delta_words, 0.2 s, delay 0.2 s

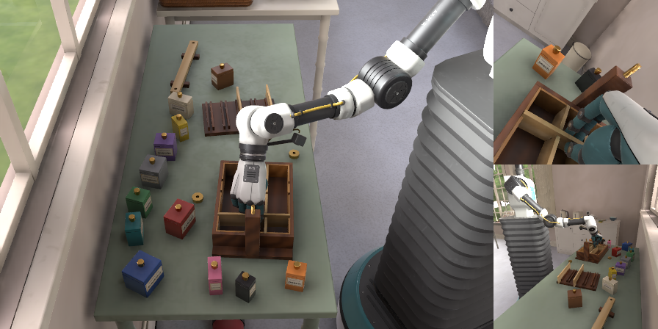R 22 971 821, 0 100 -4, -12 -4 -99, 1, tips 14 38 124, 24 52 125, 6 54 125, -10 43 56, -22 42 51. Base. Camera 1030, 0 70 71, 100 0 0

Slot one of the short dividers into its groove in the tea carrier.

R down 8 tipaway 0 close 1t501504499i499497499m500498499r500500500l501499501 B500500500
